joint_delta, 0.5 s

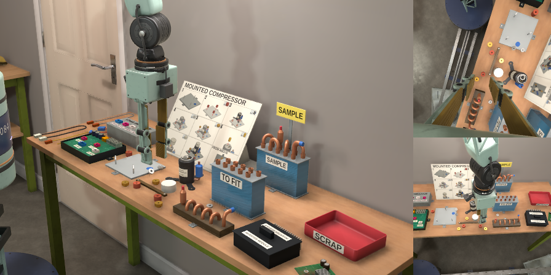R joints 17 43 124 0 14 19, 622 -180 856, -1 0 -100, 59 81 0, 47. Torso joints 165. Base. Camera 815 -1655 1458, -3 93 -35, 100 3 0

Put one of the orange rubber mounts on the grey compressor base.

R495576493500426646488 B500500500
